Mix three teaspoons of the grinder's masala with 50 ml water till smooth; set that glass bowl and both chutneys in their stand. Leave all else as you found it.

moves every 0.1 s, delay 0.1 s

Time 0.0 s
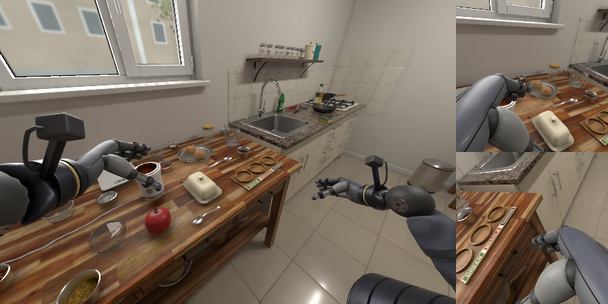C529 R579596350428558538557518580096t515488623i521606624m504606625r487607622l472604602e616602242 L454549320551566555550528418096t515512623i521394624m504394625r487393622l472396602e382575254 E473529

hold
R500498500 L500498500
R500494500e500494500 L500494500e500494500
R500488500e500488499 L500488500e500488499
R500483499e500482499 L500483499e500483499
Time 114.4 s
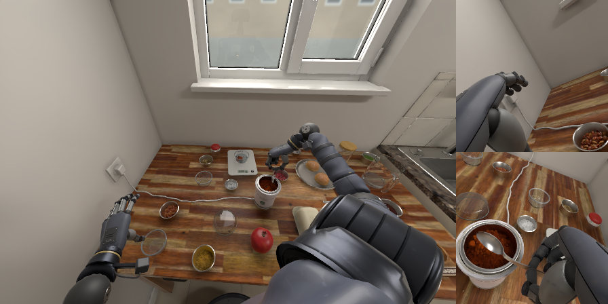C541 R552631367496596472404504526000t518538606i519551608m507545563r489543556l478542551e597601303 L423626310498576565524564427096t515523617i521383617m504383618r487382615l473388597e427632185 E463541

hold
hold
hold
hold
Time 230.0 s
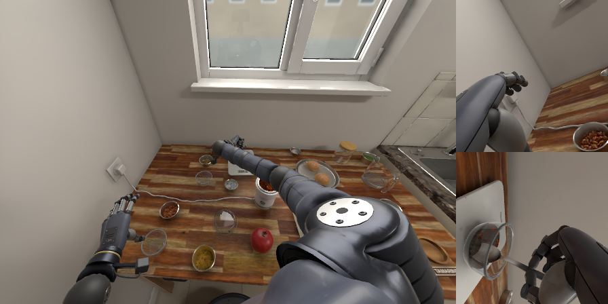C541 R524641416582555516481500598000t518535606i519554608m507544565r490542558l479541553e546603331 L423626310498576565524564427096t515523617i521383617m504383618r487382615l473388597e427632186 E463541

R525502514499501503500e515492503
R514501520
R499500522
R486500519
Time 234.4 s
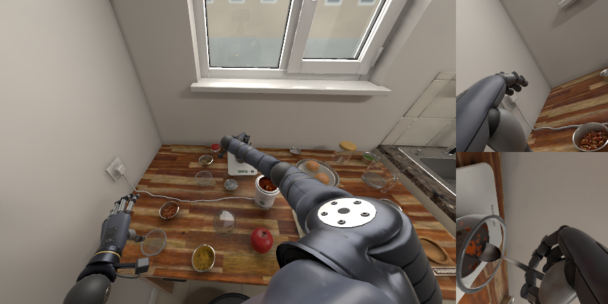C541 R531642425580558514482500598000t518535606i519554608m507544566r490542559l478541553e547600333 L423626310498576565524564427096t515523617i521383617m504383618r487382615l473388597e427632185 E463541

R493499477m500500499r500501499l500500499e514504495
R479498482500500498500
R469497491501500496500t501505498m499500500l501500500
R467496503501500496500m500500501r500500501
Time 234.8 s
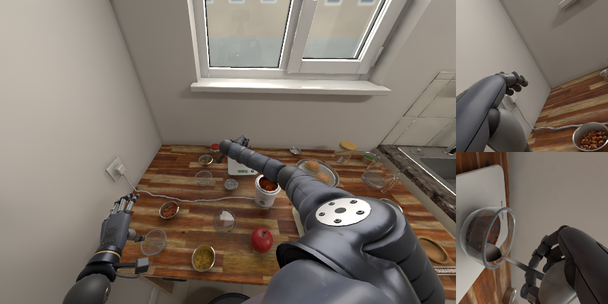C541 R529641416580558515482500598000t518535606i519554608m507544565r490542558l478541553e553602331 L423626310498576565524564427096t515523617i521383617m504383618r487382615l473388597e427632186 E463541

R474496513501500496500
R491499521500500499500r500499500
R508502523499500502500m500500499r500500499
R524503519499500504500
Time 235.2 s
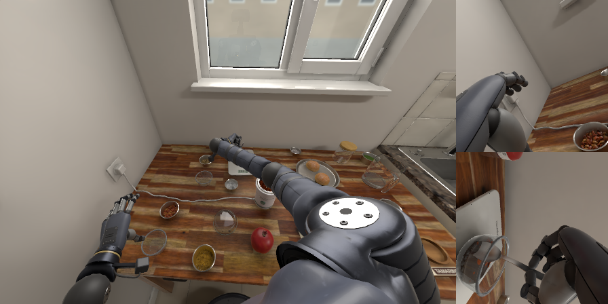C541 R520640422583554515482500598000t518535607i519554608m507544566r490542559l479541553e540600333 L423626310498576565524564427096t515523617i521383617m504383618r487382615l473388597e428632186 E463541

R532504512499500505500
R531503499m500500501
R522500487500499502500
R510499479m500501500
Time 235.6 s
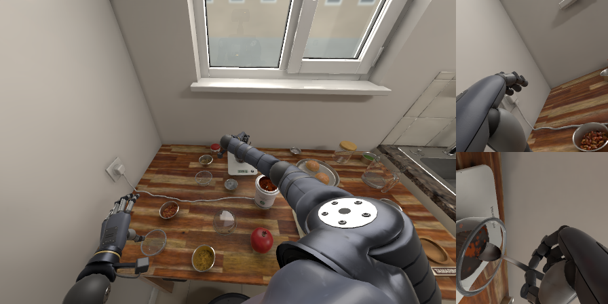C541 R531642425580558514482501598000t518535607i519554608m507544566r490542558l479541553e546599333 L423626310498576565524564427096t515523617i521383617m504383618r487382615l473388597e427632185 E463541

R497499476m500500499
R482499480500500498500
R472498487501501496500
R467496499501501495500m500500501
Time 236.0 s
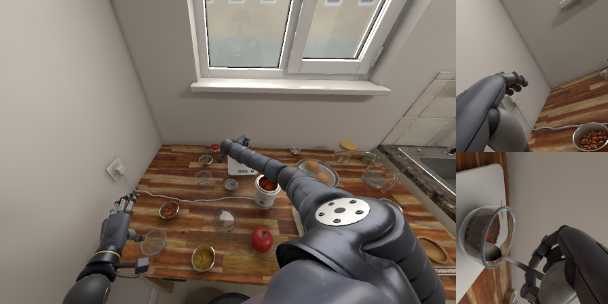C541 R528642416580558515481500598000t518535607i519554608m507544565r490542558l479541553e553602331 L423626310498576565524564427096t515523617i521383617m504383618r487382615l473388597e427632186 E463541

R470496510501500495500
R485498519500500498500
R503501523499500502500m500500499
R521503522499500505500m500500499
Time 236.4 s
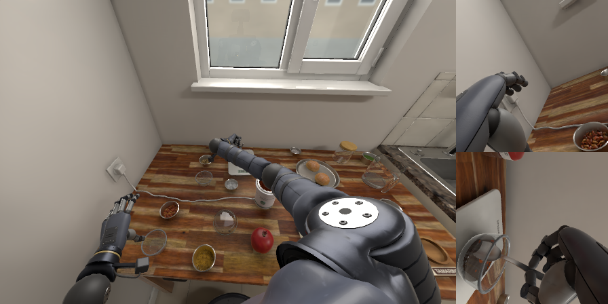C541 R520640421583554515482501598000t518535607i519554608m507544566r490542558l479541553e540601333 L423626310498576565524564427096t515523617i521383617m504383618r487382615l473388597e428632186 E463541

R531504515499500505500e520494503
R532503502500500503500m500500501r500500501
R525501491
R513500481r500500499
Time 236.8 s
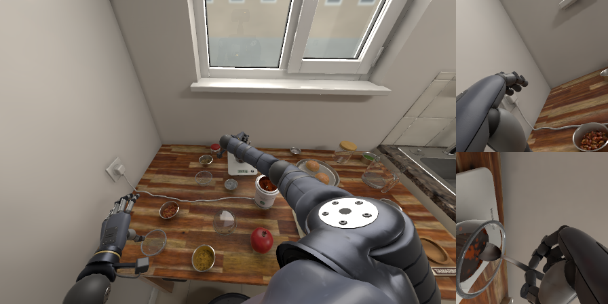C541 R531642425580558514482501598000t519535607i519554608m507544565r490542559l479541553e545599334 L423626310498576565524564427096t515523617i521383617m504383618r487382615l473388597e427632185 E463541

R501499476r500500499
R487499478m500500499
R475498485500500498500
R468497496501500496500m499500500
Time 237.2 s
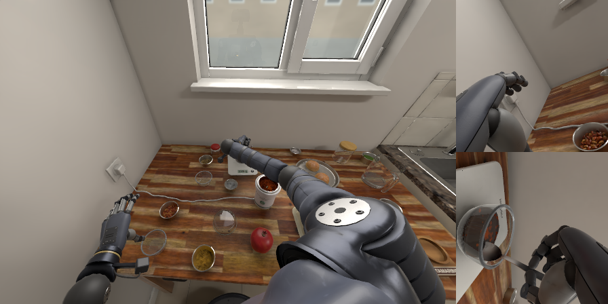C541 R529642417580558515482500598000t519535607i519554608m507544565r490542558l479541553e554602331 L423626310498576565524564427096t515523617i521383617m504383618r487382615l473388597e427632186 E463541

R468495506501500495500
R480497516
R497500523500500500500m501500500
R516503523499500503500
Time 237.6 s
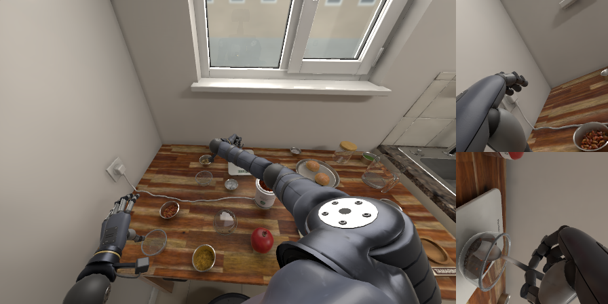C541 R520640419583554515482500598000t519535607i519554608m506544566r490542558l479541553e541601333 L423626310498576565524564427096t515523617i521383617m504383618r487382615l473388597e428632186 E463541

R529505518499500506500
R532504506m500500501r500500501
R528501494
R517499483m499500500r500500499
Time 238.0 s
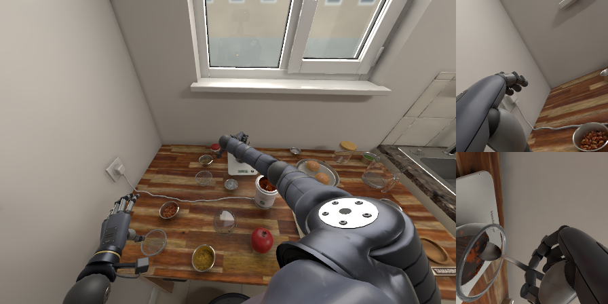C541 R529642426580558514482500598000t519535607i519554608m507544566r490542558l479541553e544599334 L423626310498576565524564427096t515523617i521383617m504383618r487382615l473388597e427632185 E463541

R505499477m500500499r500500499e525504493
R491500477l500500499
R479499482500500499500
R469497492500500496500
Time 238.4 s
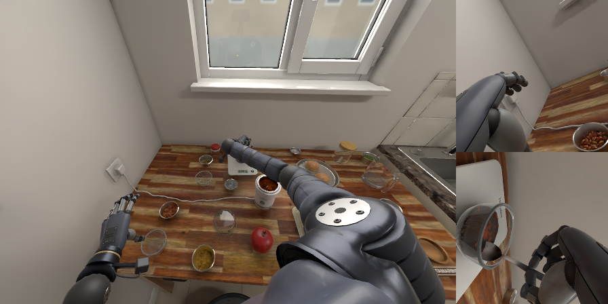C541 R530642417580558515482500598000t519535607i519554608m507544565r490542558l479541553e554601331 L423626310498576565524564427096t515523617i521383617m504383618r487382615l473388597e427632186 E463541

R466495501501500494500
R477496504
R492498502
R501499500500500500500
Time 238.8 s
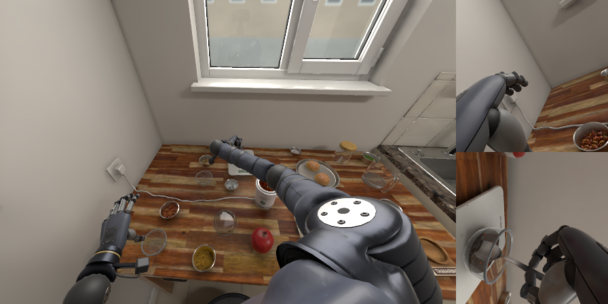C541 R520640417583553515482500598000t519535607i519554608m507544565r490542558l478541552e544602332 L423626310498576565524564427096t515523617i521383617m504383618r487382615l473388597e428632185 E463541

hold
hold
hold
R498499511
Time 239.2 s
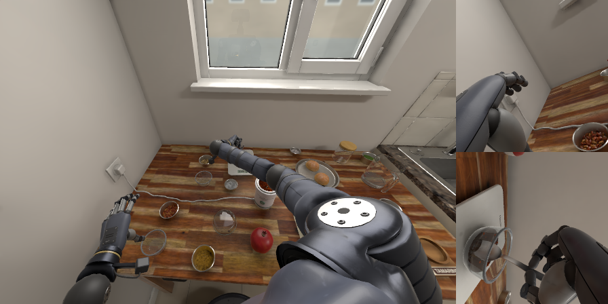C541 R520640417583554515482500598000t519535607i519554608m507544565r490542558l478541552e543602332 L423626310498576565524564427096t515523617i521383617m504383618r487382615l473388597e427632185 E463541

R500499522500500501500
R512502524499500504500
R525507519499500506500l500500501
R532505509499500504500m500500501r500500501
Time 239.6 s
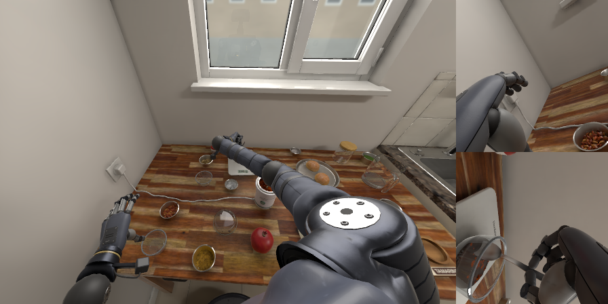C541 R523641425581557515482501598000t519535607i519554608m507544565r490542558l478541552e540599334 L423626310498576565524564427096t515523617i521383617m504383618r487382615l473388597e428632185 E463541

R529502496t500505497i500496498
R519499485
R508499478r500500499
R494500477m500500499l501500499
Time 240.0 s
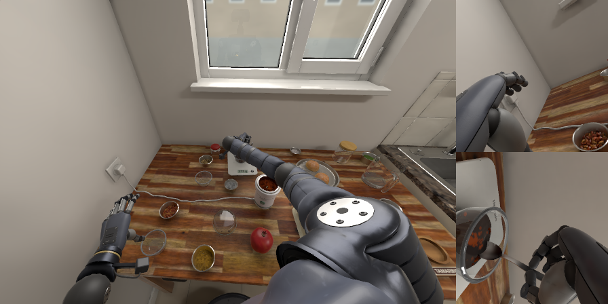C541 R533642422580559515482501598000t518535607i519554608m507544566r490542559l478541553e550600332 L423626310498576565524564427096t515523617i521383617m504383618r487382615l473388597e427632185 E463541

R482500481
R470498490501500497500
R465495500501500494500
R473495512501500495500
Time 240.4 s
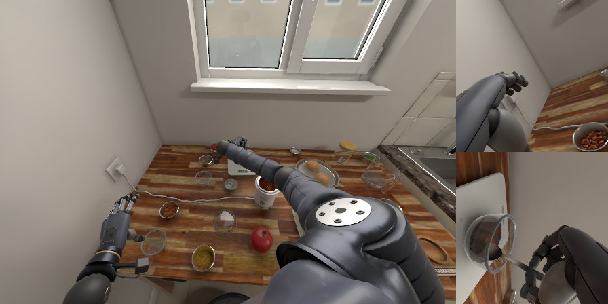C541 R524641416581556515481500598000t518535607i519554608m507544565r490542558l479541552e550603331 L423626310498576565524564427096t515523617i521383617m504383618r487382615l473388597e427632186 E463541

R488498521
R508502524499500502500
R524504521499500506500e508491506
R532504511m500500501r500500501l500500501e524495503
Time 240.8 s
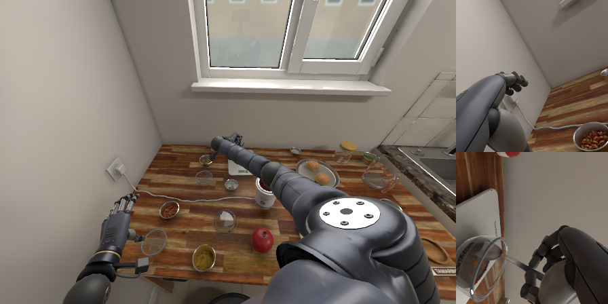C541 R522641424582555515482501598000t518535607i519554608m507544565r490542558l479541552e539600333 L423626310498576565524564427096t515523617i521383617m504383618r487382615l473388597e428632185 E463541

R531502500500500502500e530501498
R522500488
R511499479500500501500
R498500477m500500499r500500499l500500499
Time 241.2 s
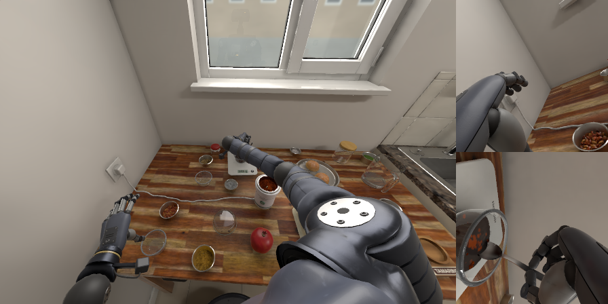C541 R532642424580558515482500598000t518535607i519554608m507544566r490542559l479541553e550599333 L423626310498576565524564427096t515523617i521383617m504383618r487382615l473388597e427632185 E463541

R486500479
R473497487500500497500
R465496497501500494500
R470496510501500495500
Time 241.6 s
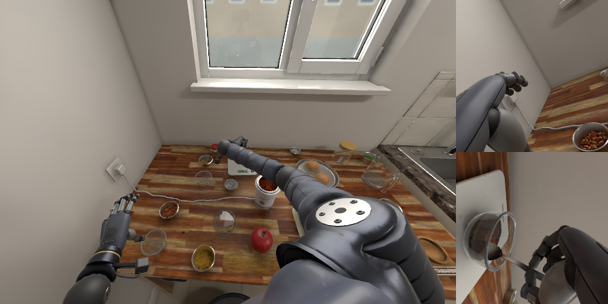C541 R525641416581557515481500598000t518535607i519554608m507544565r490542558l478540552e551602331 L423626310498576565524564427096t515523617i521383617m504383618r487382615l473388597e427632186 E463541

R482498519
R503500523500500501500
R519503522499500504500m500500501
R530504514499500505500r500500501l501500501
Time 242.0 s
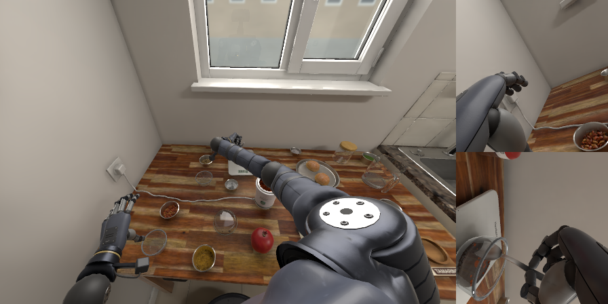C541 R522641424582555515482500598000t518535607i519554608m507544565r490542558l478540552e539600333 L423626310498576565524564427096t515523617i521383617m504383618r487382615l473388597e428632185 E463541

R532503504
R525501491500500502500
R516499482500500501500
R502500477r499500499
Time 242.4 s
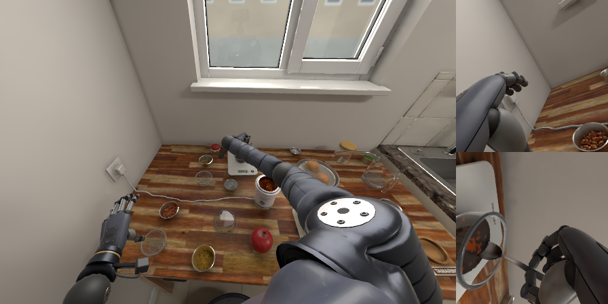C541 R532642423580559515482500598000t518535607i519554608m507544566r490542559l479540553e548600333 L423626310498576565524564427096t515523617i521383617m504383618r487382615l473388597e427632185 E463541

R489500477e508504496
R475498485500500497500
R467496494501500495500
R468496506501500495500
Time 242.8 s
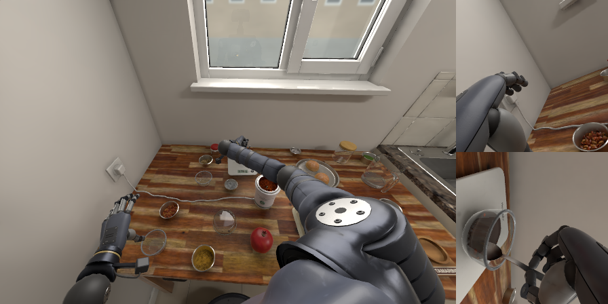C541 R526641416581557515481500598000t518535607i519554608m507544566r490542558l479540553e552602331 L423626310498576565524564427096t515523617i521383617m504383618r487382615l473388597e427632186 E463541

R478497516m500500499l500501499
R497499522500500501500
R514503523499500504500
R528504518499500504500m500500501l500500501
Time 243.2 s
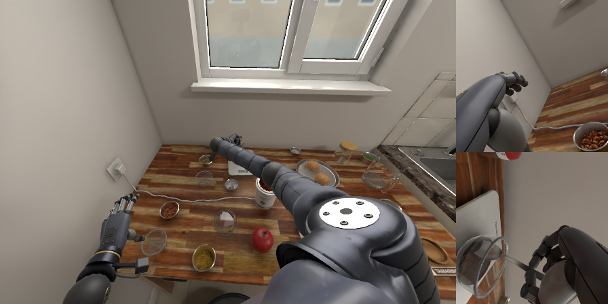C541 R520640422583554515482500598000t518535607i519554608m507544565r490542558l478541553e540600333 L423626310498576565524564427096t515523617i521383617m504383618r487382615l473388597e428632186 E463541

R532503508499500504500r500500501
R528502495m500500502l501499501
R519500484m500500501
R506500477m499500500l501500500
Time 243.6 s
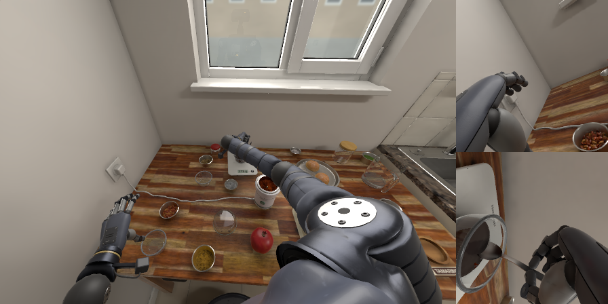C541 R531642425580559514482501598000t518535607i519554608m507544566r490542559l478541553e547599333 L423626310498576565524564427096t515523617i521383617m504383618r487382615l473388597e427632185 E463541

R493500476m500500499r500500499
R479498482501500498500
R469497491501500496500
R467496503501500495500r500500501
